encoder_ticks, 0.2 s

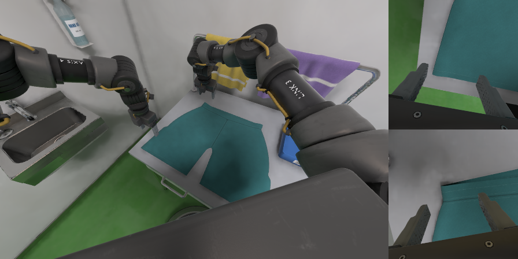R joints 101 7 -129 52 -67 11 2, 723 -257 917, 24 -24 -94, -71 -71 0, 76. L joints 108 7 -120 92 -62 17 -51, 540 89 914, 0 0 -100, -71 -71 0, 76. Torso joints 709. Base. Head -15 52. Camera 124 -19 1398, 59 -16 -79, -26 -97 0
3194,2132,583,2637,1291,2177,2072,76,3272,2132,680,3092,1344,2239,1466,76,709,0,0,2048,1878,2640

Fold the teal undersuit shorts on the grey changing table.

3132,2117,572,2588,1333,2155,2067,62,3212,2131,657,3075,1371,2187,1454,62,709,0,0,2048,1878,2640
